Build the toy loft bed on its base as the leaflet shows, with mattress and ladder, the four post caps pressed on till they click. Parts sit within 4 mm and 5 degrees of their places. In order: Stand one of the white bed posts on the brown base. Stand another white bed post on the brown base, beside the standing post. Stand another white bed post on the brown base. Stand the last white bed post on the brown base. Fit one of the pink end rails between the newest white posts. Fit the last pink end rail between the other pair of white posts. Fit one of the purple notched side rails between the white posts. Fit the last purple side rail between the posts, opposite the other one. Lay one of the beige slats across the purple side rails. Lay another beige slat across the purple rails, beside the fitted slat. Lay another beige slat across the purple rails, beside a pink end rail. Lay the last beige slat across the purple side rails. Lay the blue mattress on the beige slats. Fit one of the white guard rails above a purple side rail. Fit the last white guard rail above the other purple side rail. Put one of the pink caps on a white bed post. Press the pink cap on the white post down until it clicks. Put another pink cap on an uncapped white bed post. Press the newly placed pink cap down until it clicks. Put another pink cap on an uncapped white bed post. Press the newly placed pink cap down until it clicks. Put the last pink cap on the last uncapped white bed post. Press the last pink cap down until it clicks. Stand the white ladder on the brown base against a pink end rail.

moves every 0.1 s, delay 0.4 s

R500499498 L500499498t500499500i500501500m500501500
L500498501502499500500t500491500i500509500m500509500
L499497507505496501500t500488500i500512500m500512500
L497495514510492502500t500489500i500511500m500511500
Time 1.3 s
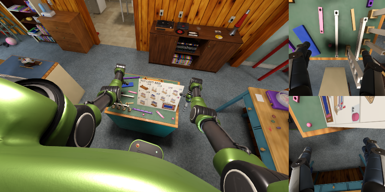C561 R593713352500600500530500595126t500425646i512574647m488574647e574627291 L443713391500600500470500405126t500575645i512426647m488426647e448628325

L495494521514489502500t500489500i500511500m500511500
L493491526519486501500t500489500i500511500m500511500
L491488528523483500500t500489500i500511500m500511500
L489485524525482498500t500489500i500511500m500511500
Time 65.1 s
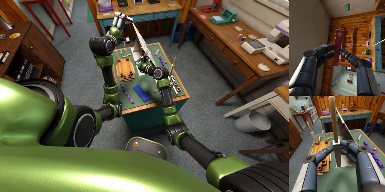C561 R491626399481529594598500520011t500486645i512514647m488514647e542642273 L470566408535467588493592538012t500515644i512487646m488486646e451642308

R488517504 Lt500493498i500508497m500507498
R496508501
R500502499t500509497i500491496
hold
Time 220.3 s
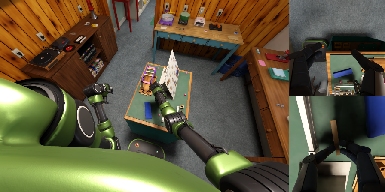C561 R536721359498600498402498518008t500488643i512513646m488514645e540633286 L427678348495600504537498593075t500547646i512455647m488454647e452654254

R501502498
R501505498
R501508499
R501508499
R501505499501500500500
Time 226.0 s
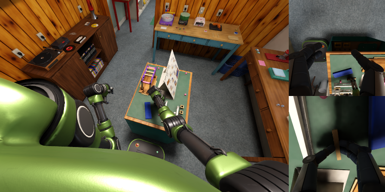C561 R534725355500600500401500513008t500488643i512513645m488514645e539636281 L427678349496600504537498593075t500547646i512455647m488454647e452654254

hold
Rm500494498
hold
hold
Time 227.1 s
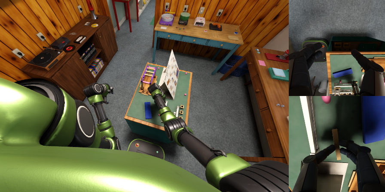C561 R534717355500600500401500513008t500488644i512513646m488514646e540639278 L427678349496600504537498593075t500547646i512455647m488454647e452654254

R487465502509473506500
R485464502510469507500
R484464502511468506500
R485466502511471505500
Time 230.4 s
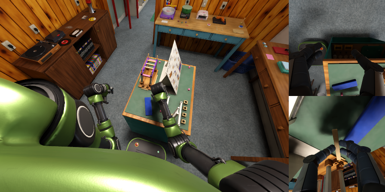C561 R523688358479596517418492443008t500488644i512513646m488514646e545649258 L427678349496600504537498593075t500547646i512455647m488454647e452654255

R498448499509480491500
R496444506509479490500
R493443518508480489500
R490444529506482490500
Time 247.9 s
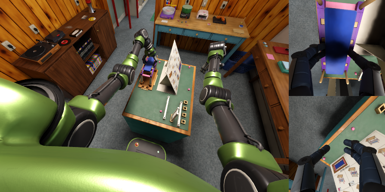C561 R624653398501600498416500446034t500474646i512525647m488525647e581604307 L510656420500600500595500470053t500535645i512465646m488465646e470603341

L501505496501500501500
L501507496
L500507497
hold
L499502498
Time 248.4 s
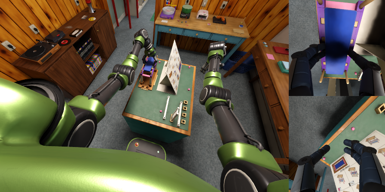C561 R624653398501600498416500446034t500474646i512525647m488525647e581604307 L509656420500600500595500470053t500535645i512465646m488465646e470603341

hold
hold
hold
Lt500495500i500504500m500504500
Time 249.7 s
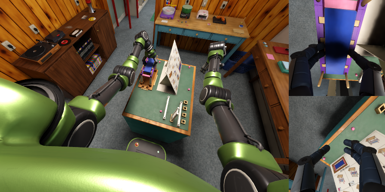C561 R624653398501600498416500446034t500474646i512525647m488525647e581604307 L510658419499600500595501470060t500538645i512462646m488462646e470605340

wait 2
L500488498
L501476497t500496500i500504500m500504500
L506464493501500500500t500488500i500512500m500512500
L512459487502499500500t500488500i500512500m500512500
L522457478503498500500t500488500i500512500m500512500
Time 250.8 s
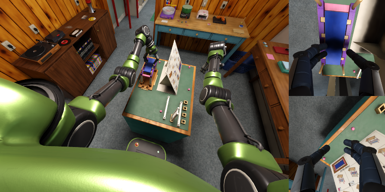C561 R624653398501600498416500446034t500474646i512525647m488525647e581604307 L512647417499600502595501470045t500531645i512469646m488469647e471606339

L544471455503497498500t500498501
L543479451t500499500m500501500
L541487447501499499500t500495498i500504499m500504499
L538496444500501500500t500499500i500500501m500501500
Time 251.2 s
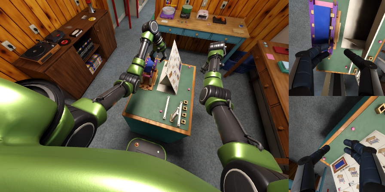C561 R624653398501600498416500446034t500474646i512525647m488525647e581604307 L525633406500600507597502475036t500527645i512473646m488473646e477612334

L535505442498503500500t500496500i500502500m500503500
L530514441497504501500t500502501m500500501
L525522441496504501500t500498500i500503500m500502500
L519530443496504501500t500502500i500501500m500500501
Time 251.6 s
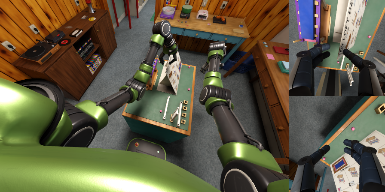C561 R624653398501600498416500446034t500474646i512525647m488525647e581604307 L540627390501600510597501477030t500523644i512476646m488476646e485617326

L513536445496504500500
L506543449496503500500m500499500
L500548453497502500500
L494552457
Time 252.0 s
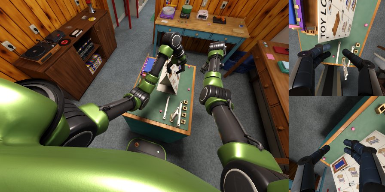C561 R624654398501600498416500446034t500474646i512525647m488525647e580604307 L550632370500600507596501473028t500522645i512477646m488477647e490624316

L489555461498500500500
L486557464
L484558467498500500500
L485558469
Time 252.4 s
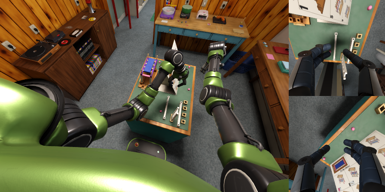C561 R624654398501600498416500446034t500474646i512525647m488525647e580603307 L553647354500600503595501470030t500524645i512477646m488477647e487634304

L486555472
L489547479499500500500
L492537485
L496522492
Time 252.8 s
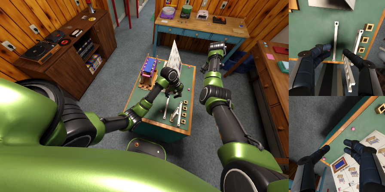C561 R624654398501600498416500446034t500474646i512525647m488525647e581603307 L549666342500600501595500470030t500524645i512477646m488477647e478644291

L498511496
hold
hold
hold
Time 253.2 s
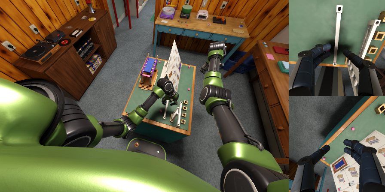C561 R624653398501600498416500446034t500474646i512525647m488525647e581603307 L546682335500600500595500470030t500524645i512477646m488477647e470649282

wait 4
L499499500
L499499501
hold
hold
hold
L499508500500499500500t500497500i500504500m500504500
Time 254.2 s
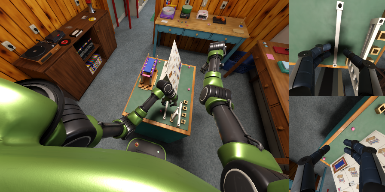C561 R624654398501600498416500446034t500474646i512525647m488525647e581603307 L545683335500600500595500470030t500524645i512477646m488477647e469650281

L499517500t500496500m500505500
L498524501t500501500i500500501m500501500
L498525501501499500500t500497499i500502499m500503499
L498524500t500498500i500502500m500501500
L499521499i500503499m500503499
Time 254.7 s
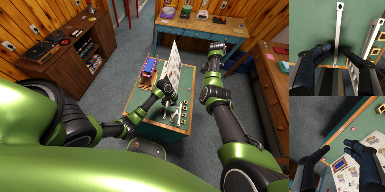C561 R624654398501600498416500446034t500474646i512525647m488525647e581603307 L545684335500600500595500470029t500523645i512478646m488477647e469649281

L499514499500500500500t500495499i500505499m500505499
Lt500500501i500500501m500500501
Lt500498500i500501500m500501500
Lt500502501i500498501m500498501
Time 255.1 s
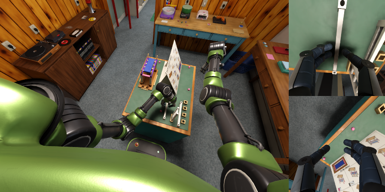C561 R624654398501600498416500446034t500474646i512525647m488525647e581603307 L545692336500600500596500471022t500520645i512481646m488481646e468650280

hold
hold
Lt500495500i500505500m500505500
Lt500495500
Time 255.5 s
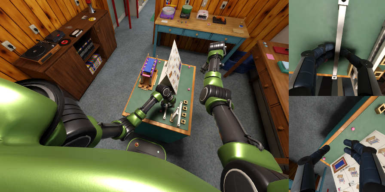C561 R624654398501600498416500446034t500474646i512525647m488525647e581603307 L545696336500600500596500471020t500519645i512482647m488482647e467650280

Lt500495500i500506500m500506500
Lt500495500i500505500m500505500
Lt500497500i500505500m500505500
Lt500498499i500502499m500502499
Lt500494497i500504498m500504498
Lt500490496i500506497m500506497
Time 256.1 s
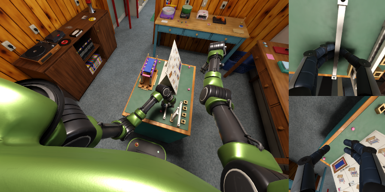C561 R624654398501600498416500446034t500474646i512525647m488525647e581603307 L545696336500600500596500471010t500515646i512487647m488487647e467650280

L499495499t500490496i500507497m500508497
L499486499i500508497
L499478499500500499500
L500474499
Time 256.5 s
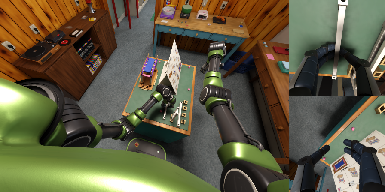C561 R624654398501600498416500446034t500474646i512525647m488525647e581603307 L545696336500600500596500471008t500514645i512488647m488488647e467650280

L500478499
hold
L499494499
hold
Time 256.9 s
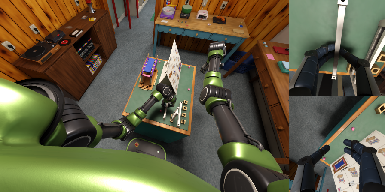C561 R624653398501600498416500446034t500474646i512525647m488525647e581603307 L545691335500600500596500471007t500513645i512489647m488488647e467650280

hold
hold
hold
hold
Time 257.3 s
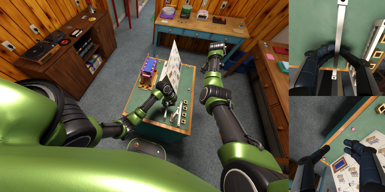C561 R624654398501600498416500446034t500474646i512525647m488525647e581603307 L545687335500600500596500471007t500513645i512489647m488488647e468650280

L501488501
L503475504499501499500
L507459510499502497500
L511448515498502496500
L514441520497503495500
L516438523496503495500
L516439526496503495500
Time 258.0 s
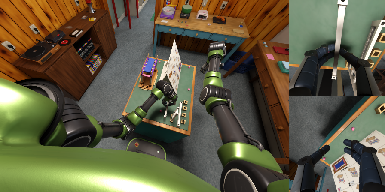C561 R624653398501600498416500446034t500474646i512525647m488525647e581603307 L545684336501600500596499471007t500513645i512489647m488488647e469649281

L514439529497502496500
L511441534
L508443538500499500500
L503447543501496503500
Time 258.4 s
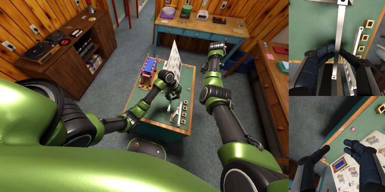C561 R624654398501600498416500446034t500474646i512525647m488525647e581603307 L550666342506600497595493468007t500513645i512489647m488488647e476645291

L498451547502494506500
L493456552504492509500
L489461554506490511500
L485466556507489512500
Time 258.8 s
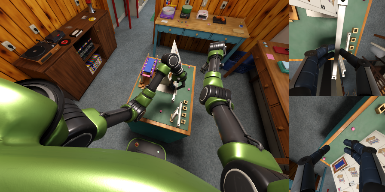C561 R624654398501600498416500446034t500474646i512525647m488525647e580603307 L555646353509599494594489467007t500513645i512489647m488488647e485635304

L480470557508489513500
L476476558508491512500
L472483558507493510500
L466493557505497507500
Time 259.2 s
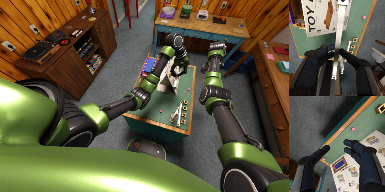C561 R624654398501600498416500446034t500474646i512525647m488525647e580604307 L553631370500600498597499475007t500513645i512489647m488488647e492621317

L461502554503501503500
L455513549500505499500
L452523543497509495500
L453531537496511493500
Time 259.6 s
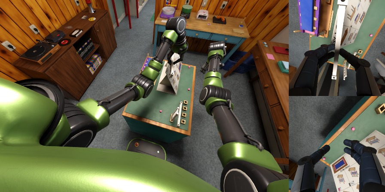C561 R624654398501600498416500446034t500474646i512525647m488525647e580604307 L546622390486599505598514487007t500513645i512489647m488488647e494608328

L457535531496511492500
L468533522497508493500
L479528513498505495500
L489518505
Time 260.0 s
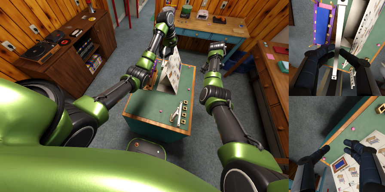C561 R624654398501600498416500446034t500474646i512525647m488525647e580604307 L532626408485599506597516483007t500513645i512489647m488488647e487601336

L495509501
hold
hold
hold
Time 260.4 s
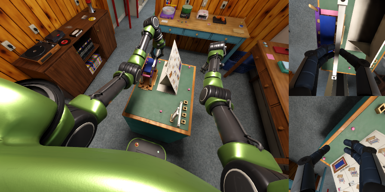C561 R624653398501600498416500446034t500474646i512525647m488525647e581604306 L521637417493600502596507472007t500513645i512489647m488488647e478599340

hold
hold
hold
hold
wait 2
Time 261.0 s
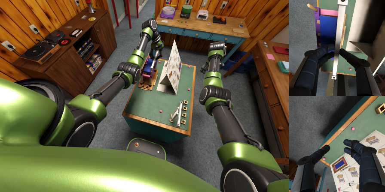C561 R624653398501600498416500446034t500474646i512525647m488525647e581604307 L520640418494600502596506471007t500513645i512489647m488488647e477600341

L499499497
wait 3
L499501497500501498500
L499504496499501496500
L499506496499501496500
L499506497499500497500
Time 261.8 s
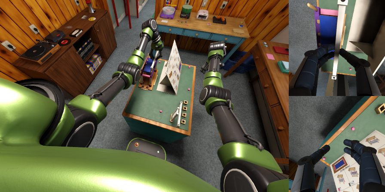C561 R624653398501600498416500446034t500474646i512525647m488525647e581604307 L520640417494600502596506471007t500513645i512489647m488488647e477600341

L499507498
L499507498500500499500
hold
hold
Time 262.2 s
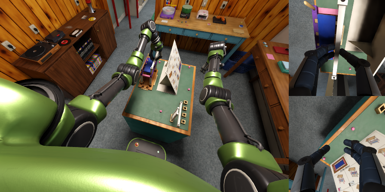C561 R624653398501600498416500446034t500474646i512525647m488525647e581604307 L520641417498600501596503470007t500513645i512489647m488488647e476601340

hold
hold
hold
hold
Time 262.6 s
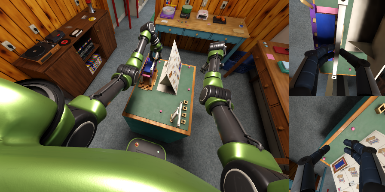C561 R624653398501600498416500446034t500474646i512525647m488525647e581604307 L520643417499600501596502471007t500513645i512489647m488488647e476603340

hold
L500495498
L500491498
L500488498499500501500
L500488498498499501500
L499491498498499501500
L499495498
L499497498499500500500
hold
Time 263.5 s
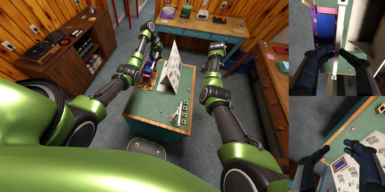C561 R624653398501600498416500446034t500474646i512525647m488525647e581604307 L520641416499600501596502470007t500513645i512489647m488488647e476602340

hold
hold
hold
hold
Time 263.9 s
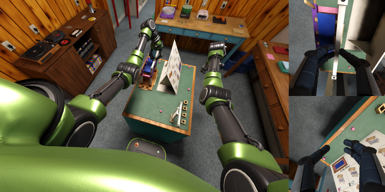C561 R624653398501600498416500446034t500474646i512525647m488525647e581604307 L520639416498600499596502471007t500513645i512489647m488488647e476600341

hold
L499504499501500500500
L499509500502500499500
L499512499
L499510499m500509497
L499507498501500500500
L499503498
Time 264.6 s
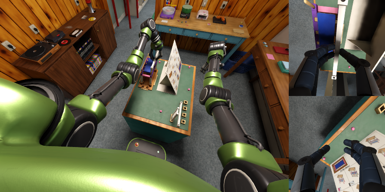C561 R624653398501600498416500446034t500474646i512525647m488525647e581604307 L520640416498600499596502471007t500513645i512489647m488488647e476600341

hold
hold
hold
hold
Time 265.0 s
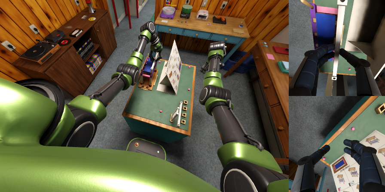C561 R624653398501600498416500446034t500474646i512525647m488525647e581604307 L520643417498600500596502471007t500513645i512489647m488489647e476602340

hold
L499494498
L499490498501500499500
L500487498503501499500
L500488497505501499500
L500491498
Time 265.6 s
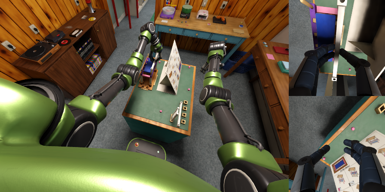C561 R624653398501600498416500446034t500474646i512525647m488525647e581604307 L520644417498600501596502471007t500513645i512489647m488489647e476602340

hold
hold
L499499498
hold
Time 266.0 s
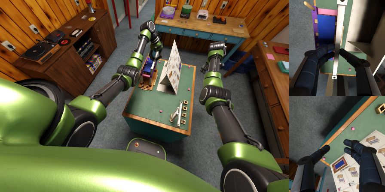C561 R624653398501600498416500446034t500474646i512525647m488525647e581604307 L520640416499600504595502470007t500513645i512489647m488489647e476603339

hold
hold
hold
hold
L499502499498500500500
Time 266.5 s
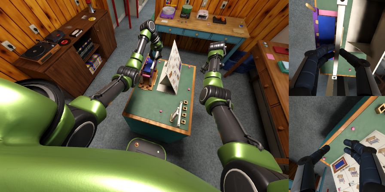C561 R624653398501600498416500446034t500474646i512525647m488525647e581604307 L520639416499600505595502470007t500513645i512489647m488489647e476605339

L499505499496500500500
L499506499495500501500
L499507498
L499506498498500500500
L499507498
hold
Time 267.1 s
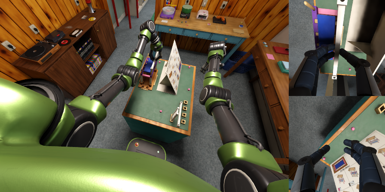C561 R624653398501600498416500446034t500474646i512525647m488525647e581604307 L520641416499600502595501470007t500513645i512489647m488489647e476604339

hold
hold
hold
hold
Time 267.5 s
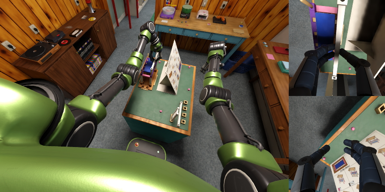C561 R624653398501600498416500446034t500474646i512525647m488525647e581604307 L520643416499600500595501470007t500513645i512489647m488489647e476602340

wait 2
L499498498
L499494498
L500491498
L500488498501500500500
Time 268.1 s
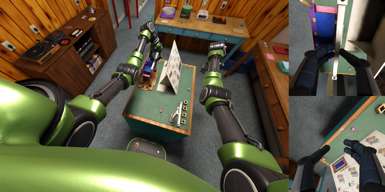C561 R624653398501600498416500446034t500474646i512525647m488525647e581604307 L520643417499600500595501470007t500513645i512489647m488489647e476602341

L500490498
hold
hold
hold
